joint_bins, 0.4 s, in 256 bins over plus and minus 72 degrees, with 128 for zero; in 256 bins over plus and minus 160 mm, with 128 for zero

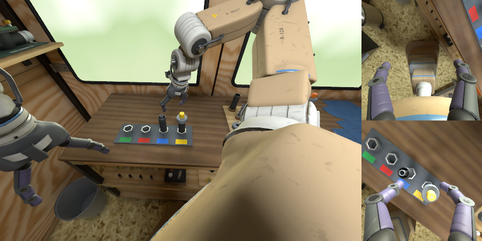R joints -28 126 36 130 -66 4 -96, 377 -394 189, 32 -9 -94, -32 -95 -2, 74, tips 0 -45 146, 0 45 147. L joints 135 -12 -107 81 -71 45 -86, 346 -2 253, 0 0 -100, 0 -100 0, 126, tips 0 75 146, 0 -74 147. Torso joints 429. Base. Head -52 45. Camera 78 -66 541, 43 -56 -71, -79 -62 0

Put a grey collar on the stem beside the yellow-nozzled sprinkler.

173 110 89 136 115 136 123 150 128 128 128 128 128 128 128 128 128 128 128 128 128 255 128 128 128 128 128 128 129 128 128 128 128 128
